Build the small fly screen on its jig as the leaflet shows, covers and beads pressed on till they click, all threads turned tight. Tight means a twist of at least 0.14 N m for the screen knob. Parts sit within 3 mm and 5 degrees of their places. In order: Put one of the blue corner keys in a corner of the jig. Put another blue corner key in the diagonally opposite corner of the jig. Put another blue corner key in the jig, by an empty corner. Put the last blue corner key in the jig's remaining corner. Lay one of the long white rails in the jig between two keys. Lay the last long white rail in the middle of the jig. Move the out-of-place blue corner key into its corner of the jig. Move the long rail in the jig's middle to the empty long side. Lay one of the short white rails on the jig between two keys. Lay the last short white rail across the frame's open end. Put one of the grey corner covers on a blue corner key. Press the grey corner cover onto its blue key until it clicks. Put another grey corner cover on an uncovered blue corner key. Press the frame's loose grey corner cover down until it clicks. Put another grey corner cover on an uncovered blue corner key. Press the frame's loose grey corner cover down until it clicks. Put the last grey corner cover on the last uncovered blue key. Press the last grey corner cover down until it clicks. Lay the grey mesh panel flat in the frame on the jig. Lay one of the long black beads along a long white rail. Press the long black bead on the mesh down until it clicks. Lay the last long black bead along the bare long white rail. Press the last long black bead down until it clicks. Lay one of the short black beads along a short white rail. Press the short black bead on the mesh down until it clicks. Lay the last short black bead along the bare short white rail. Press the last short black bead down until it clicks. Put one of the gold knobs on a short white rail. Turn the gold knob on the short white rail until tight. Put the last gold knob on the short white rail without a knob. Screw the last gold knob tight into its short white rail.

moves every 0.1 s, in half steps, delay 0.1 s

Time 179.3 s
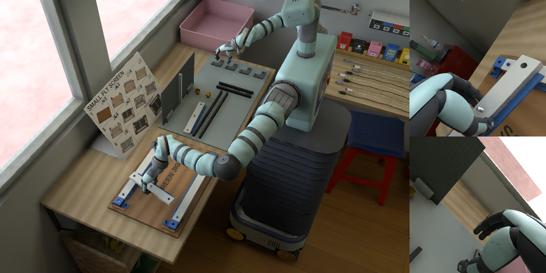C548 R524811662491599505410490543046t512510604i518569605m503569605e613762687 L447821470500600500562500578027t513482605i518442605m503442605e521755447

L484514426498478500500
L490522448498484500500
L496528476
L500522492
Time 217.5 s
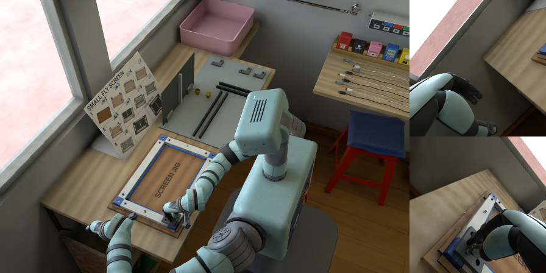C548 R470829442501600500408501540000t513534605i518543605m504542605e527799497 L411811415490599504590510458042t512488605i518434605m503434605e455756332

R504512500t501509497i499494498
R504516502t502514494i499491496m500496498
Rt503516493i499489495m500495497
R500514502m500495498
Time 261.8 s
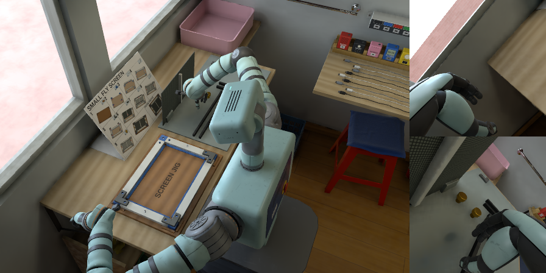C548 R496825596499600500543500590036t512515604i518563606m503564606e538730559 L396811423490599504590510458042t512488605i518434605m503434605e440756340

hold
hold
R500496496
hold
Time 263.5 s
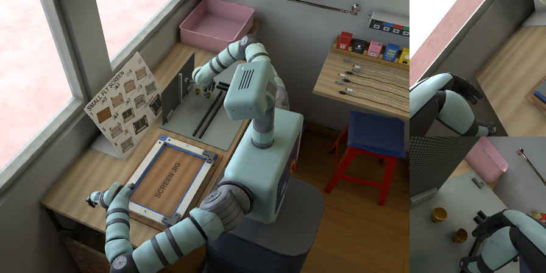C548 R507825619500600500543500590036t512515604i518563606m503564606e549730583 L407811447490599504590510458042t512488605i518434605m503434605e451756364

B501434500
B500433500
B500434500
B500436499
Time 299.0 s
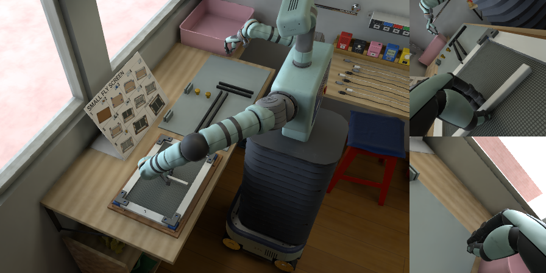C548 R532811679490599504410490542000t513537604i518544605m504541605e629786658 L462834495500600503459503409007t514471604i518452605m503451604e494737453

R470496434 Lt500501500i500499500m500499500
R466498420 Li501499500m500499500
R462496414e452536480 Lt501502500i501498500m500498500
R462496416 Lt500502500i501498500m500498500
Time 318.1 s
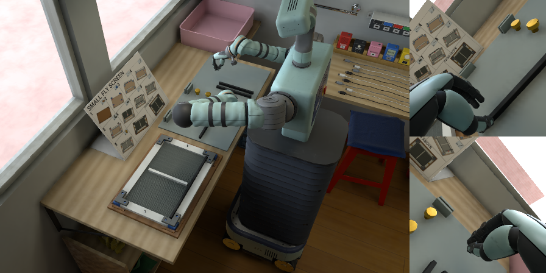C548 R516811645490599504410490541000t513537604i518544605m504541605e609798651 L504823565500600500589499454024t513479604i517442605m504443605e484748503

L516512558
L510520534
L506520516
L502510504
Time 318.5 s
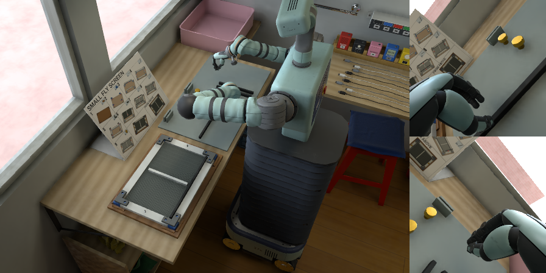C548 R516811646490599504410490541000t513537604i518544605m504541605e609798651 L508825581500600500589499454024t513479604i517442605m504443605e487753516

hold
L500496496500500500500
hold
hold
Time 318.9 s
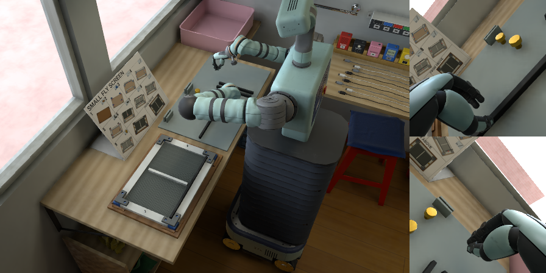C548 R516811645490599504410489541000t513537604i518544605m504541605e609798651 L508828582500600500589500454024t513479604i517442605m504443605e488754516

hold
hold
L500498496
L500498494
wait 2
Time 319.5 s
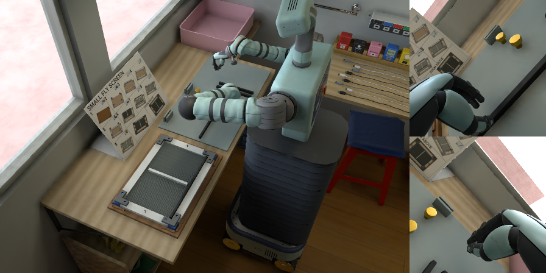C548 R516811646490599504410490541000t513537604i518544605m504541605e609798651 L508828582500600500589499454024t513479604i517442605m504443605e487754516

hold
L500518502
L500538504
L500540502502500500500
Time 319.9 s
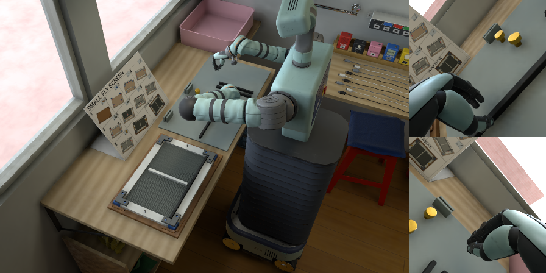C548 R516811646490599504410489541000t513537604i518544605m504541605e609798651 L508831582500600500589499454024t513479604i517442605m504443605e488755516

L502530500e508520504
L502516498e504506504
hold
hold
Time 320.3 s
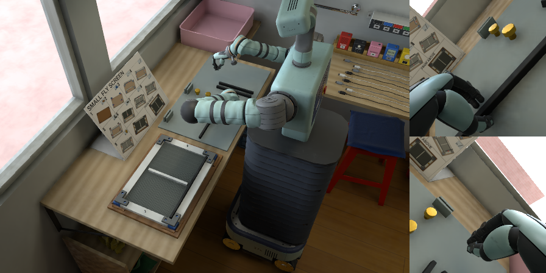C548 R516811646490599504410490541000t513537604i518544605m504541605e609798651 L508837583500600500589500454024t513479604i517442605m504443605e489760517

hold
L500496498t500495500i500503500m500505500
hold
Li500503501m500505500
Lt500496500i500503500m500506499
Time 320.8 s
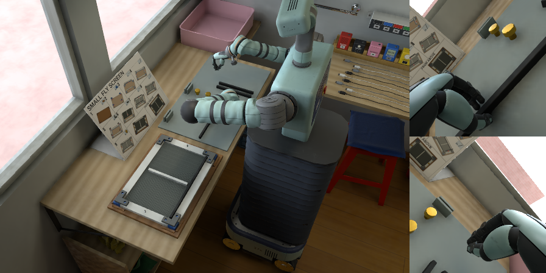C548 R516811646490599504410490541000t513537604i518544605m504541605e609798651 L508837583500600500589500454017t513475604i517444605m504447605e489760517

Lt500497500i500504500m500505500
Lt500497500i500505500m500505500
Lt500496500i500504500m500505500
Lt500501500i500505500m500501500
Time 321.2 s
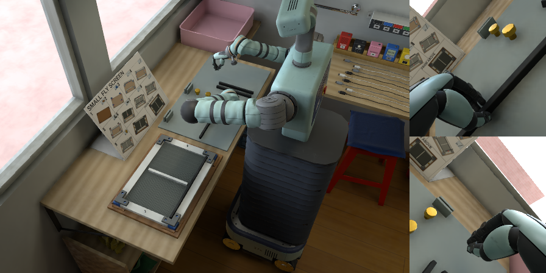C548 R516811646490599504410490541000t513537604i518544605m504541605e609798651 L508837583500600500589500454009t513472604i517449605m503452606e489760517

Li500505500
Li500505500m500499499
Lt500496499i500501499m500502499
Lt501489497i500504498m500504499
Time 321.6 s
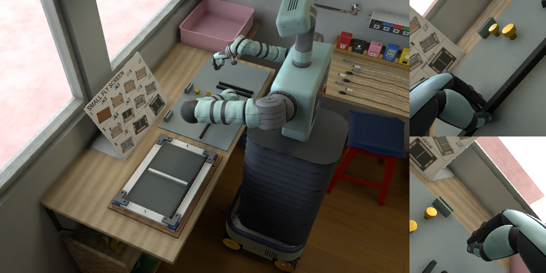C548 R516811646490599504410490541000t513537604i518544605m504541605e609798651 L508837583500600501589500454009t513474605i517453606m503452605e489760517

Lt501484495i500507496m500506498
Lt501484495i500509497
L500484496
L500458496t501486495m501506497
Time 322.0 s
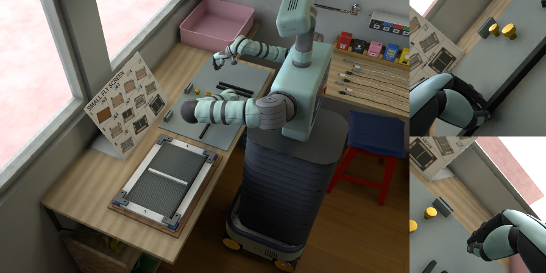C548 R516811646490599504410490541000t513537604i518544605m504541605e609798651 L508836582500600500589500454005t513471604i518453605m503453605e489760517

L490438484i499509496
L472428464
L452438442
L440462424502500500500e478452406
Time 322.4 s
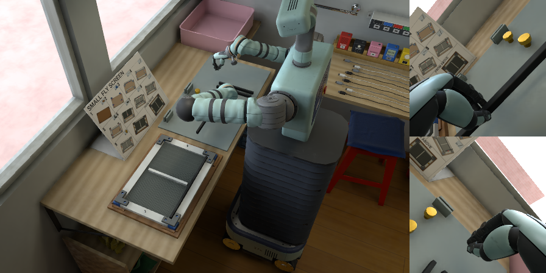C548 R516811646490599504410489541000t513537604i518544605m504541605e609798651 L503824577500600501589500454005t513471604i518453605m504453605e486751511

L434482416e486462396
L430492416e496474394
L430496416500500498500e504474396
L432496416e512472400
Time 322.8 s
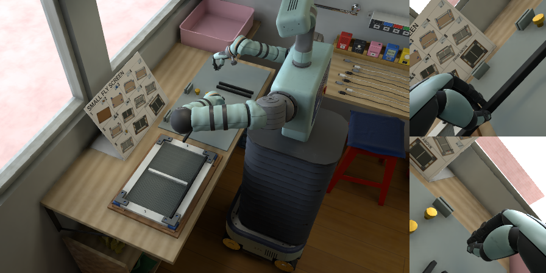C548 R516811645490599504410490541000t513537604i518544605m504541605e609798650 L488820559501600502589500453005t513471604i518453605m504453605e483743489

L432496416502500500500e520472406
L430496416e524470416
L432496416
L432496416
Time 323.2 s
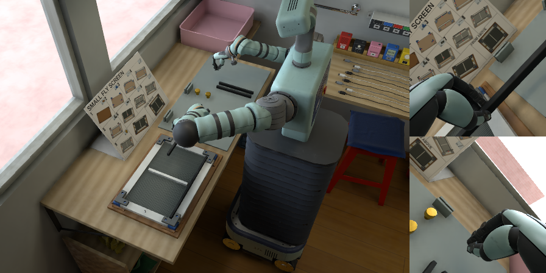C548 R516811645490599504410490541000t513537604i518544605m504541605e609798651 L473820541501600503588500453005t513471604i518453605m504453605e487737468

L430496416502500500500
L430496418
L432494418e524474464
L432496418e518474476
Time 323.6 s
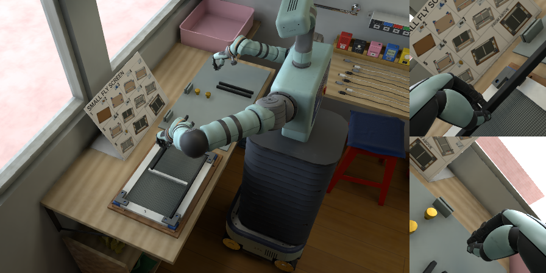C548 R516811645490599504410489541000t513537604i518544605m504541605e609798651 L459820525502600504588500453005t513471604i518453605m504453605e493732454

L432496418502500500500
L434498420
L438504426
L448514436500498500500
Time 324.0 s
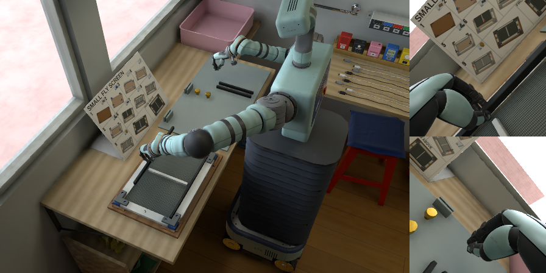C548 R516811645490599504410489541000t513537604i518544605m504541605e608798651 L442820505502600505588500453005t513471604i518453605m504453605e497728450

L462520456
L480528476500500500500
L496524492
L502510498
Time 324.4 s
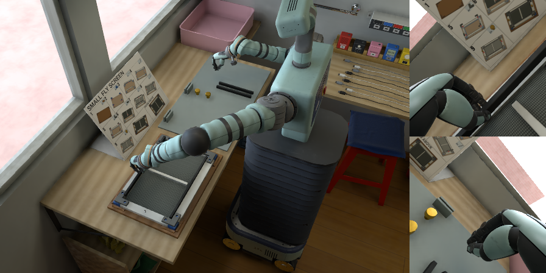C548 R516811645490599504410490541000t513537604i518544605m504541605e608798651 L434826496503600505588500453005t513471604i518453605m504453605e495729453

hold
hold
hold
hold
hold
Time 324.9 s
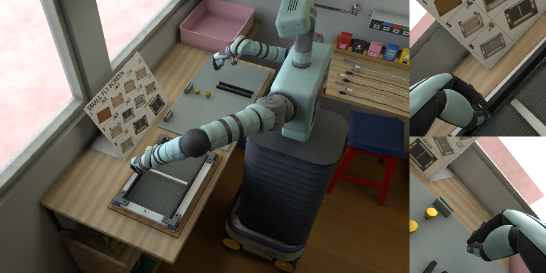C548 R516811645490599504410489541000t513537604i518544605m504541605e609798651 L434827496502600505588500453005t513471604i518453605m504453605e495730453

L504496504
hold
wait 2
L504498502
L504502502502500502500
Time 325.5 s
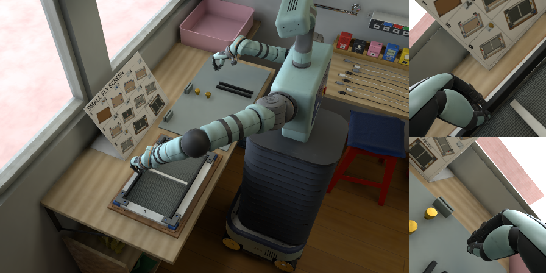C548 R516811645490599504410490541000t513537604i518544605m504541605e608798651 L434827497502600505588500453005t513471604i518453605m504453605e495730453

L504506502504502504500
L504506500502502504500
L504506498502500504500
L504506500
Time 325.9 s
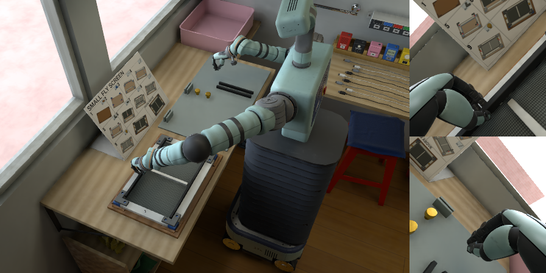C548 R516811645490599504410490541000t513537604i518544605m504541605e608798651 L435829497500600506588503453005t513471604i518453605m504453605e496734450

L504504500
L504500500
L504498498502500500500
L504502498
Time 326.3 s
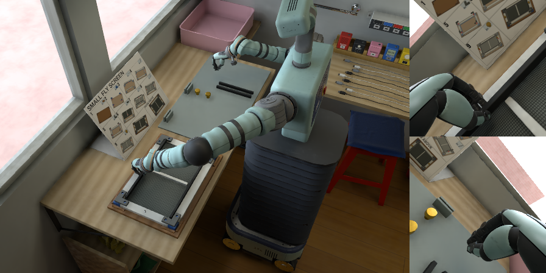C548 R516811645490599504410490541000t513537604i518544605m504541605e608798651 L435830497500600507588504453005t513471604i518453605m504453605e496736449

L502504498t502486496i499508497m500507497
L500500496
L498498496
L500498498
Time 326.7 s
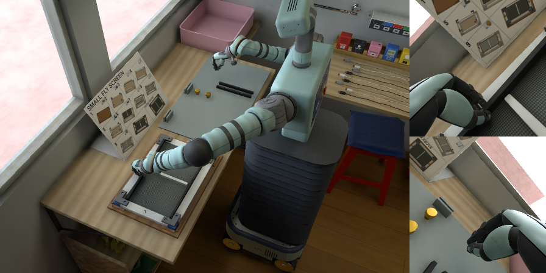C548 R516811645490599504410490541000t513537604i518544605m504541605e608798651 L435831496500600508588504453005t514471605i518453605m504454605e496737449

L502500500498500500500
L502502500496500502500
L502502502
L500498504
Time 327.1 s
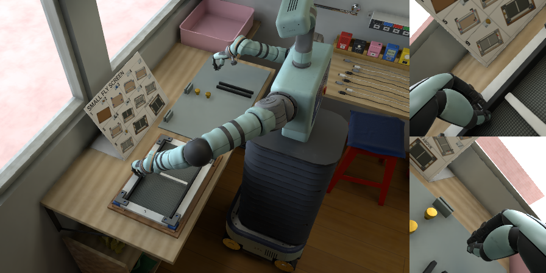C548 R516811645490599504410489541000t513537604i518544605m504541605e608798651 L435832496499600506588504453005t514471605i518453605m504454605e496738449

L500498506
L500498504
L500498502
hold
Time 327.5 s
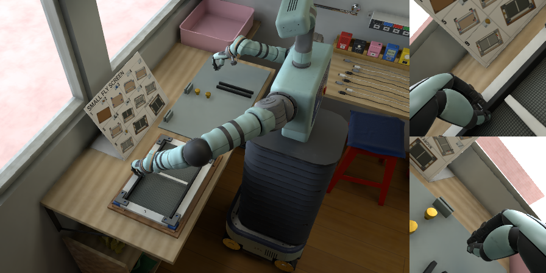C548 R516811645490599504410490541000t513537604i518544605m504541605e608798651 L434832497499600506588504453005t514471605i518453605m504454605e496738450

L502498500
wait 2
Lt500493498i500504499m500503499
Lt501500500i500501500m500501500
Lt500501500i500499500m500499500
Lt500501500i500498500m500498500
Lt500501500i500497500m500497500
Lt500502500i500497500m500496500
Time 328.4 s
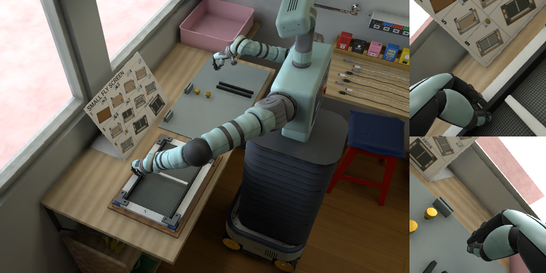C548 R516811645490599504410490541000t513537604i518544605m504541605e608798651 L434832497499600506588504453008t514473605i518452605m504453605e496738450

Lt500506499i500494500m500491500
Lt499504499m500490500
Lm500491500
Lt499500500m500494500
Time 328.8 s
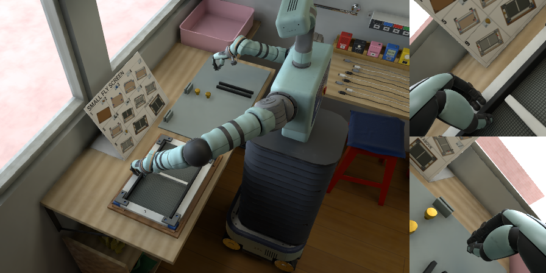C548 R516811645490599504410490541000t513537604i518544605m504541605e608798651 L434832497499600506588504453019t514477605i518446605m504446605e496738450

Lm500500501
Lm500503501
hold
Lm500503500
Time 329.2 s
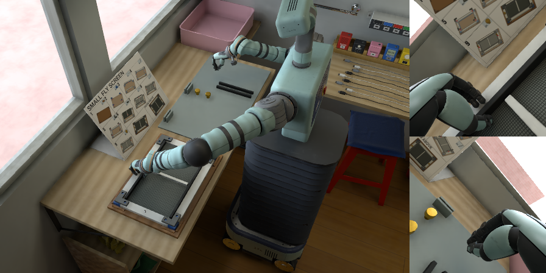C548 R516811645490599504410489541000t513537604i518544605m504541605e608798651 L434832497499600506588504453022t513478605i518445605m504442605e496738450

hold
Lm499502500
L502494500
L502486500
L502480500m500499500
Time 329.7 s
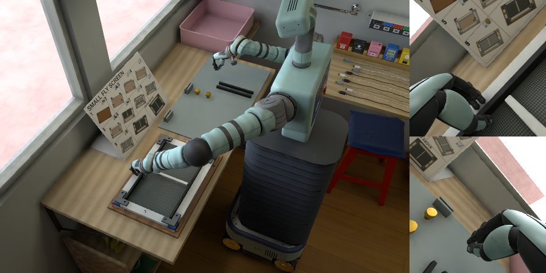C548 R516811645490599504410490541000t513537604i518544605m504541605e608798651 L434832497499600506588504453020t513477605i518445605m503445605e496738450

L504476500
L508480510498500500500t500495500i500505500m501506500
L516490528494500498500m500506500
L522496538492500498500t500495500i500505500m500506500
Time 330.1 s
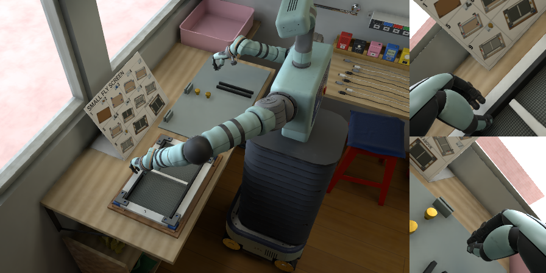C548 R516811645490599504410489541000t513537604i518544605m504541605e608798651 L435828497499600506588504453018t513477605i518446605m503446606e496735449

L524500542492500498500t500495500i500506500m500506500
L518500532t500495500i500505500m500506500
L510498514498500500500t500495500i500506500m500506500
Ri499498500 Lt500495500i500506500
